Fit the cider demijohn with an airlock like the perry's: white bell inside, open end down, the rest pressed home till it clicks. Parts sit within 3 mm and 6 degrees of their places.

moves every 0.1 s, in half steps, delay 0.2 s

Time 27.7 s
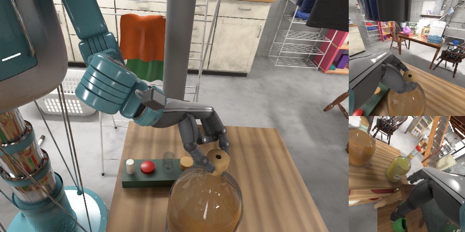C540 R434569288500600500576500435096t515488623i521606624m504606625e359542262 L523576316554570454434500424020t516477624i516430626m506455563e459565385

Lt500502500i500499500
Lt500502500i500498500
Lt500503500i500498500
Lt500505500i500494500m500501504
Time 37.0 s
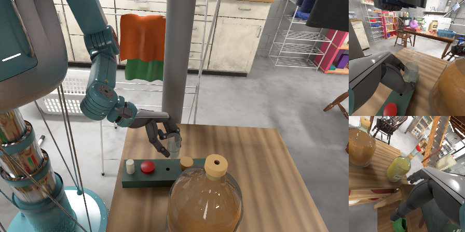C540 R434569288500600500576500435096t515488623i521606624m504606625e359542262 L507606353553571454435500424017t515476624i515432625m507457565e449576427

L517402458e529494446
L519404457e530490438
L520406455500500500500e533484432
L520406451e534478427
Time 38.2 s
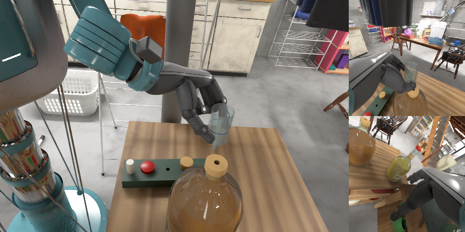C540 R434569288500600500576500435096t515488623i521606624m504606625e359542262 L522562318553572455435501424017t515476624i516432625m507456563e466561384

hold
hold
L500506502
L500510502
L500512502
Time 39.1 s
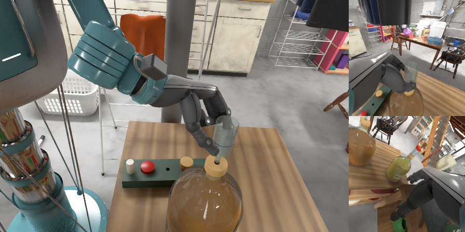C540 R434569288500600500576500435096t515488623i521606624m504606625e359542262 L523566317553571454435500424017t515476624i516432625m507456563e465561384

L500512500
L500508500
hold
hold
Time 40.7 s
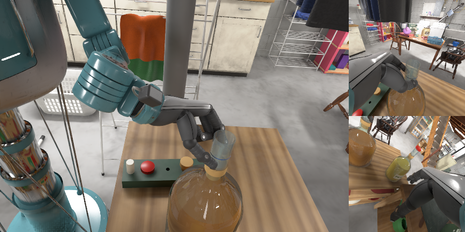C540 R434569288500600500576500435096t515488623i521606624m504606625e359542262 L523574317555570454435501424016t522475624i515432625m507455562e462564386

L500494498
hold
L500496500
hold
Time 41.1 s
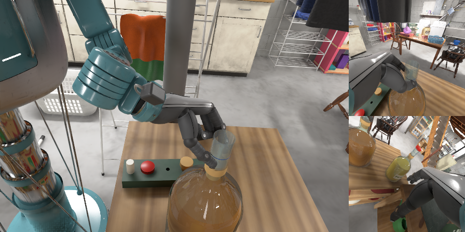C540 R434569288500600500576500435096t515488623i521606624m504606625e359542262 L523574317554571455435501424016t519475624i515432625m507455562e464563386

Lt501467487
L502502500t502463485i507536484
L500508500t503460482i508539481
L500516500
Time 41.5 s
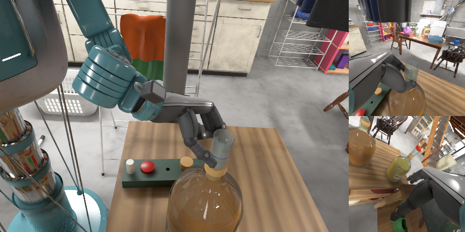C540 R434569288500600500576500435096t515488623i521606624m504606625e359542262 L523573317553571454435500424016t519475624i515432625m507455562e464563386

L500520500
L500526500502500502500t502459482
L500534500
L500538498t499460482
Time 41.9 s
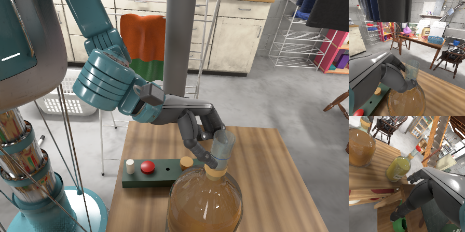C540 R434569288500600500576500435096t515488623i521606624m504606625e359542262 L523575317555570454435501424016t522474624i515432625m507455562e463563386

L500538498
L502532498
L502522498
L502510498
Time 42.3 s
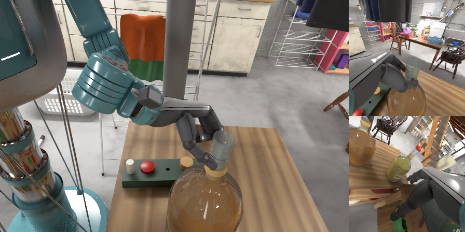C540 R434569288500600500576500435096t515488623i521606624m504606625e359542262 L522575317555570454435501424016t523474624i515432625m507455562e463564387

L502500498
L502494498
L502494498
hold
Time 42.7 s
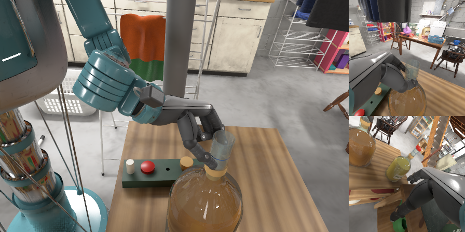C540 R434569288500600500576500435096t515488623i521606624m504606625e359542262 L523574317553572455435501424016t521475624i515432625m507455562e463564386

hold
Lt500478493i504521493
Lt501500500i500501500
Lt500501500i500499500
Lt500501500i500499500
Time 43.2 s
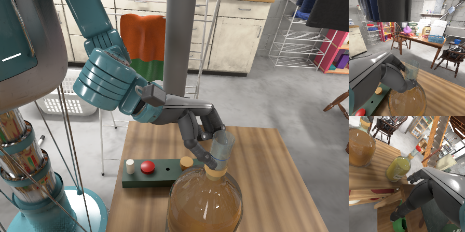C540 R434569288500600500576500435096t515488623i521606624m504606625e359542262 L523574317553572455435500424017t521475624i515431625m507455562e463563386

Lt500501500i500499500
Lt501502500i500498500
Lt499507500i501494500m500501504
Lt497505500i501494500m500502507
Lt496503500i501497500m500502508
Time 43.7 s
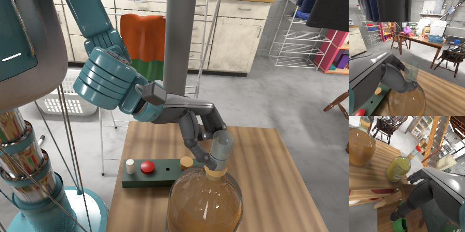C540 R434569288500600500576500435096t515488623i521606624m504606625e359542262 L523574317553571455435500424023t521479624i514428625m507455563e463563386

Lt496499500i500501500m500501507
L493506507m500500505
L481518517i500501500
L467530531502500500500
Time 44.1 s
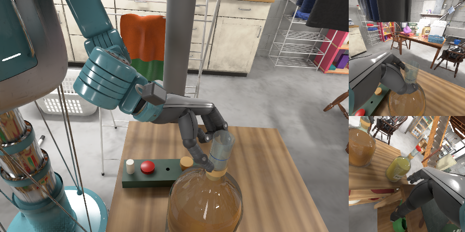C540 R434569288500600500576500435096t515488623i521606624m504606625e359542262 L523574317553572455435500424026t516482624i515425625m507457572e463564386

L452540543m500499501e478532547
L443548551e474536561
L436554558e465536567
L433554560e458534570
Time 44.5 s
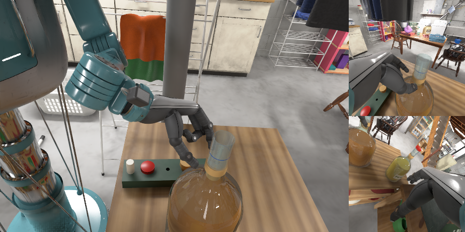C540 R434569288500600500576500435096t515488623i521606624m504606625e359542262 L513582326553572455435501424026t516481624i515425625m507456574e458570396

L431556562e456528572
L433556562500500500500e458522572
L433556562498500500500e458516572
L431556562e458512570
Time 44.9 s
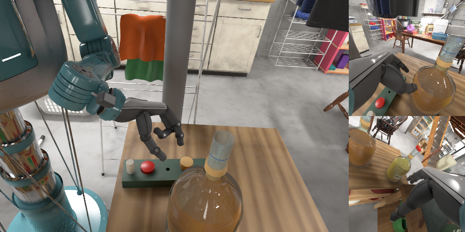C540 R434569288500600500576500435096t515488623i521606624m504606625e359542262 L498594339553572455435501424026t516481624i515425625m507456574e449576411

L431556560e442510568
L433556560e433506564
L431554562e425500563
L436558558e430494559
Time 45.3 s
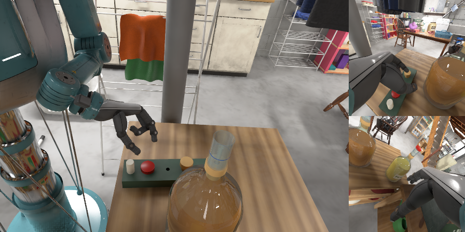C540 R434569288500600500576500435096t515488623i521606624m504606625e359542262 L483606352553571454434500424026t516481624i515425625m507456574e437578426

L441562553
L457566542
L476564522
L493548507
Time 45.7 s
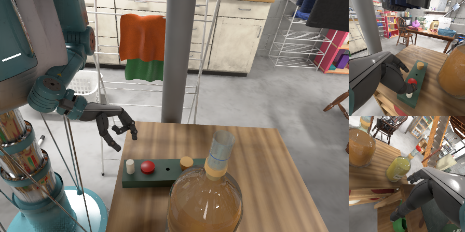C540 R434569288500600500576500435096t515488623i521606624m504606625e359542262 L472617362553571454435500424026t516481624i515425625m507456574e425577437

L498522500
hold
L500500500
hold
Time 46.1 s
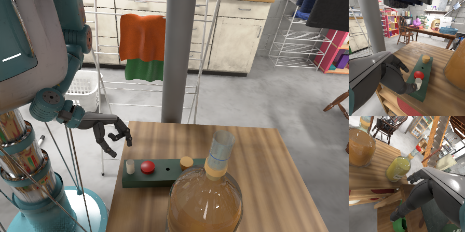C540 R434569288500600500576500435096t515488623i521606624m504606625e359542262 L470625364553571454435500424026t516481624i515425625m507456574e424577436

L505506497498500500500t500495500i500505500
L512516488
L519522481i500503500
L524526480t501483496i502516496m500500498
L523526482t499497499i500504499m499500500
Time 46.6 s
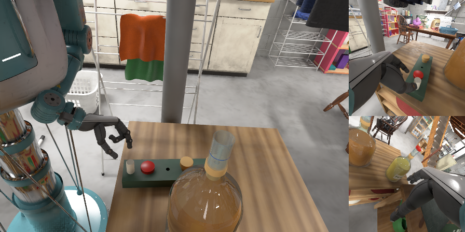C540 R434569288500600500576500435096t515488623i521606624m504606625e359542262 L472628362553571454435500424019t516477624i515430625m507456574e426578434

L519522485t501485496i502515496m500500498
L512514490t499508502i499492502m500500501
Lt499508502i499492502
Lt499510502
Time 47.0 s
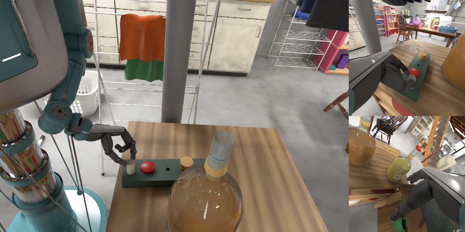C540 R434569288500600500576500435096t515488623i521606624m504606625e359542262 L476633358553571454435500424003t516466622i517441623m506456573e427579429

hold
hold
L495484503e505498509
L491466507
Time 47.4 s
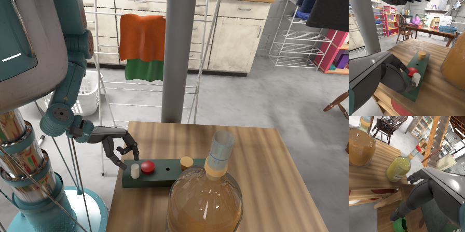C540 R434569288500600500576500435096t515488623i521606624m504606625e359542262 L476633358553571454435500424018t515476624i516430625m506456574e427579429

L489464508
L489472508
L493484505
hold
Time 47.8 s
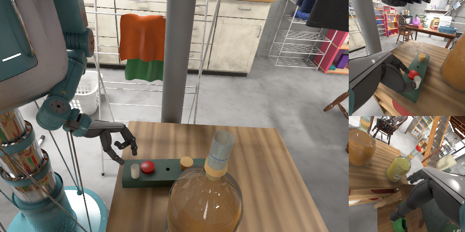C540 R434569288500600500576500435096t515488623i521606624m504606625e359542262 L474627360553571454435500424018t515476624i515430625m506456574e427578432

L500500500
hold
L500502498
L507508493
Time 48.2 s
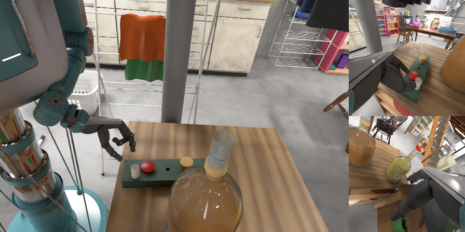C540 R434569288500600500576500435096t515488623i521606624m504606625e359542262 L474626360553571454435500424018t515476624i515430625m506456574e427578433

L516518486
L523526482
L524526480500500498500
L519522481
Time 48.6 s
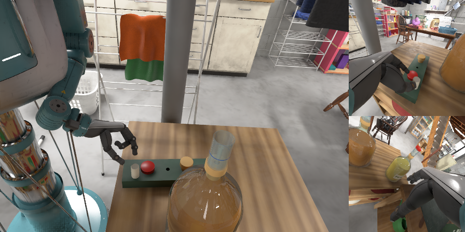C540 R434569288500600500576500435096t515488623i521606624m504606625e359542262 L477629358554571454435500424018t515476624i515430625m506456574e428578429

L514518486
L507510493
hold
L500500500
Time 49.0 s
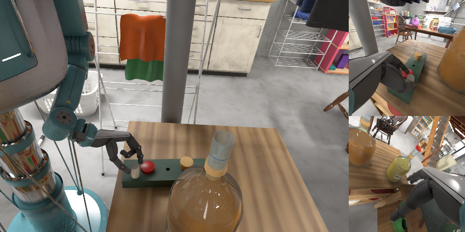C540 R434569288500600500576500435096t515488623i521606624m504606625e359542262 L480633355554570454435501424018t515476624i515430625m506456574e429579425

hold
Lt500498500i500503500
Lt500495500i500505500
hold
Lt500496500i500505500
Lt500496500i500505500
Li500505500
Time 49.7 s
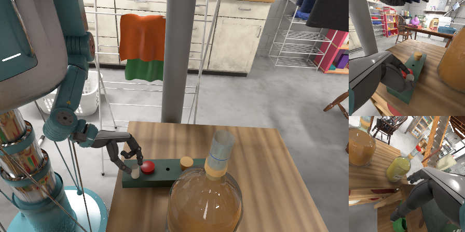C540 R434569288500600500576500435096t515488623i521606624m504606625e359542262 L480633355554570454435501424011t515472624i516435626m506456574e429579425

Lt500499500i500503499
Lt500495499i500506498m500500499
Lt500491497i501509497m500500497
Lt501489497
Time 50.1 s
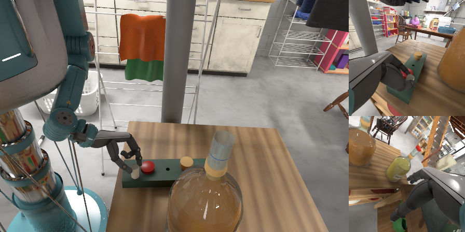C540 R434569288500600500576500435096t515488623i521606624m504606625e359542262 L480633355554570454435501424010t515472625i515437625m506456574e429579425

L500498500t501489497i502510497m500500497
L500484500m500500497
L502464500m500500497e506498511
L503440496m500500497e508498513
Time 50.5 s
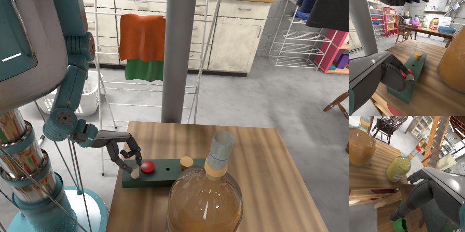C540 R434569288500600500576500435096t515488623i521606624m504606625e359542262 L480632355554570454435501424009t515470624i516438625m507456571e429579426

L505420493e507498509
L516408486m500500497e511500498
L528404476e517502483
L533402469e523502469
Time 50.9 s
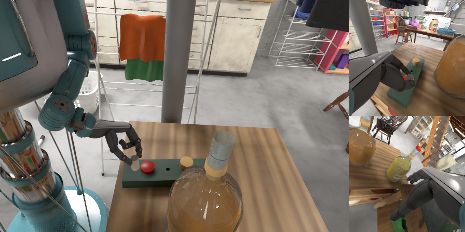C540 R434569288500600500576500435096t515488623i521606624m504606625e359542262 L482616353554571454435500424009t515470624i516438625m507456567e431579427

L533402469m500500497e525502459
L535404469e528500452
L536404467e531498444
L536404467e534494439
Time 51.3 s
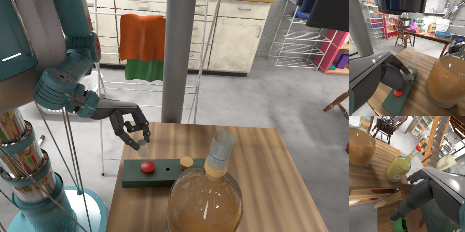C540 R434569288500600500576500435096t515488623i521606624m504606625e359542262 L489595347554571454435500424009t515470624i516438625m507456564e437579419

L536404467e537488433
L538404466e540482430
L538406464e543476424
L543410460e547470423
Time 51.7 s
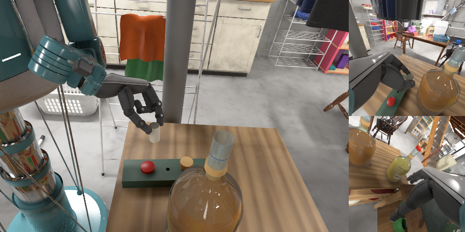C540 R434569288500600500576500435096t515488623i521606624m504606625e359542262 L496576341554571454435500424009t515470624i516438625m507456563e445576405

L550416455e547462423
L557426449e550454427
L562436443498500500500e555448436
L567452440e555444448
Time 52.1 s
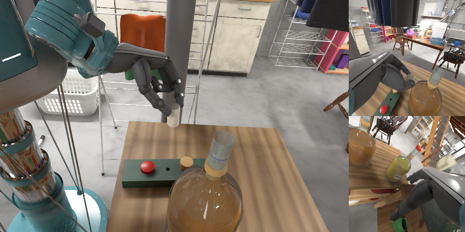C540 R434569288500600500576500435096t515488623i521606624m504606625e359542262 L507556330554571454435500424009t515470624i516438625m507456563e455568388

L567468440e553446460
L552490454e536462476
L535508469
L517510484
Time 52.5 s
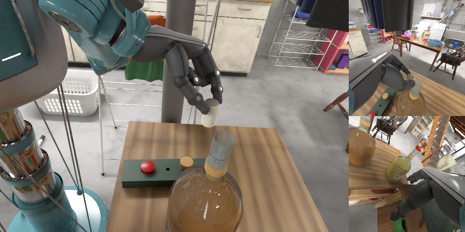C540 R434569288500600500576500435096t515488623i521606624m504606625e359542262 L521549318554571454435500424009t515470624i516438625m507456563e466557379

hold
hold
hold
L500504502
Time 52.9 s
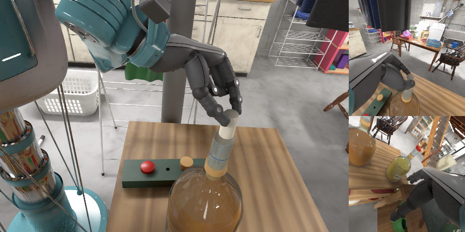C540 R434569288500600500576500435096t515488623i521606624m504606625e359542262 L523550316554570453435500424009t515470624i516438625m507456563e466557378

L500508502
L500516502
L500524500
L500526500t503489497i501510497m500499500
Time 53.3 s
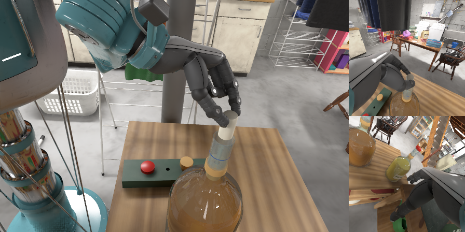C540 R434569288500600500576500435096t515488623i521606624m504606625e359542262 L523551317554570453435500424009t515470624i516438625m507456563e466558379

L500526500
L500524500
L500520500
L500514500t500490497
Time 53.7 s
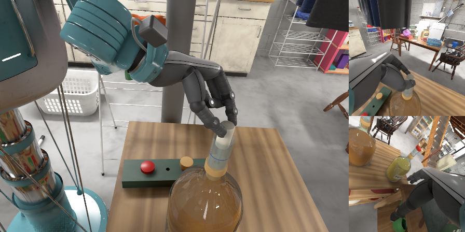C540 R434569288500600500576500435096t515488623i521606624m504606625e359542262 L523557316554570453435500424009t517470624i515438625m507455563e464560381

L500510500
hold
hold
hold
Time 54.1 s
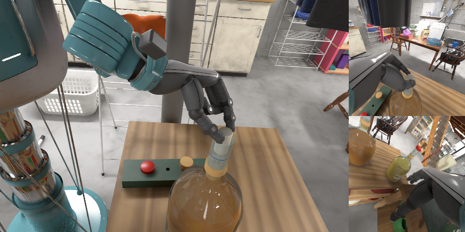C540 R434569288500600500576500435096t515488623i521606624m504606625e359542262 L523559316554570453435500424009t516470624i515438625m507455563e463561381

Lt500495499i500505499
Lt501500500i500501500
Lt500501500i500499500
Lt500502500i500499500
Lt500502500i500498500
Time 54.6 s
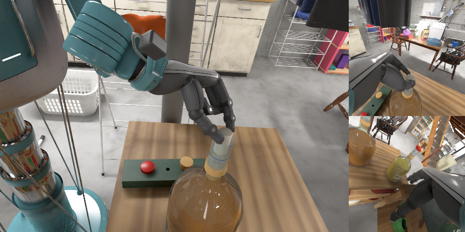C540 R434569288500600500576500435096t515488623i521606624m504606625e359542262 L523559316554570453435500424011t516472624i515436626m507455563e463561381

Lt500503500i500497500
Lt500508500i500491500m500502503
Lt499511500i500488500m500501503
Lm500502508
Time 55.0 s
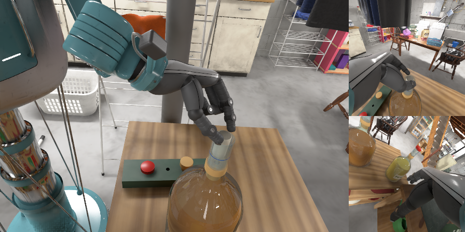C540 R434569288500600500576500435096t515488623i521606624m504606625e359542262 L523559316554570453435500424015t516474624i515434626m507455563e463561381

Lm500501507
Lm499500506
Lm499499504
hold
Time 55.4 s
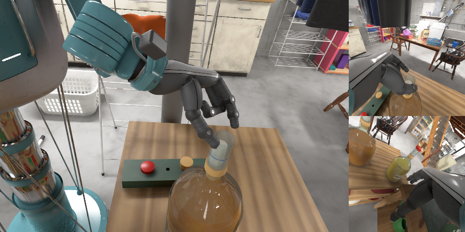C540 R434569288500600500576500435096t515488623i521606624m504606625e359542262 L523559316554570453435500424029t515484624i515423626m507457572e463561381

hold
L495494505
L486484514
L474480524
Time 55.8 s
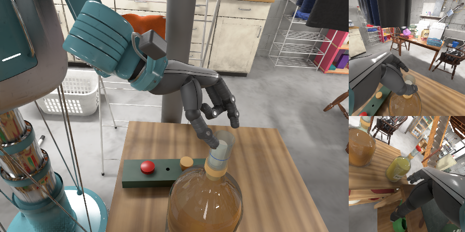C540 R434569288500600500576500435096t515488623i521606624m504606625e359542262 L522559317554570453435500424030t515484624i515423626m506456574e463561381

L465484531502500502500e499512518
L469490527
L484498514
hold
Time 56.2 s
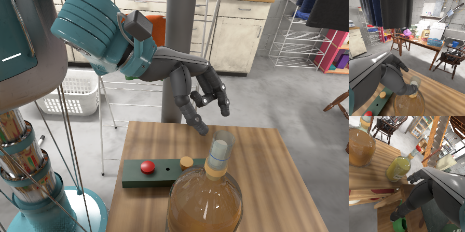C540 R434569288500600500576500435096t515488623i521606624m504606625e359542262 L516555322553571453435500424030t515484624i515423626m506456574e463563384

hold
hold
L501496492512506500500
L501494482526512502500
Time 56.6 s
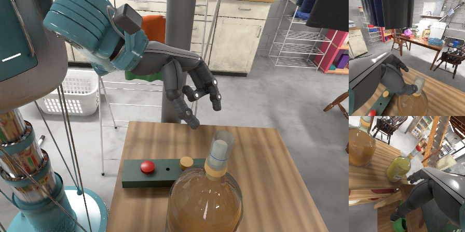C540 R434569288500600500576500435096t515488623i521606624m504606625e359542262 L515555323553571454435500424030t515484624i515423626m506456574e463563384

L499496480532516503500
L499498482532516503500
L499500484532516503500
L499500484532516503500
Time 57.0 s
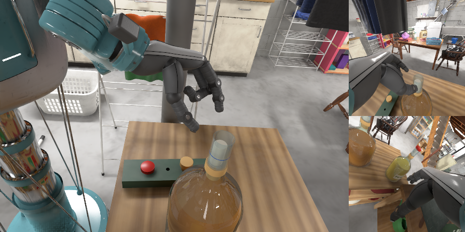C540 R434569288500600500576500435096t515488623i521606624m504606625e359542262 L515555319548581465427514433030t515484624i515423626m506456574e466559381

L501502484532516503500e501484480
L501504484532516503500e497486479
L498506486532514503500e501484482
L500506488532514503500e505484485
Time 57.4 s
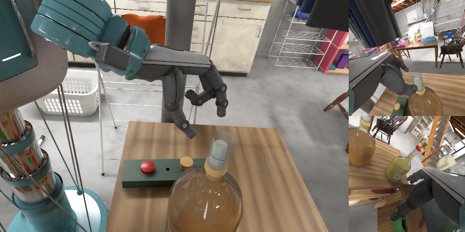C540 R434569288500600500576500435096t515488623i521606624m504606625e359542262 L515556317543588478420525445030t515484624i515423626m506456574e467555376

L500508488532516503500
L500510488532516503500
L500520490526512502500e511486496
L499526494518508501500e514490502
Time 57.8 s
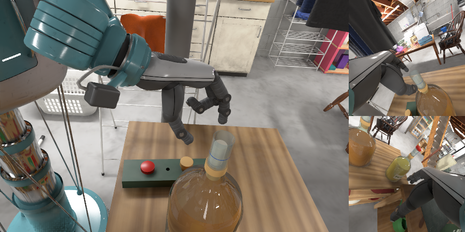C540 R434569288500600500576500435096t515488623i521606624m504606625e359542262 L515558315539592498414535464030t515484624i515423626m506456574e468551373

L500532498e507500507
L500532498
L500528500
L500520500
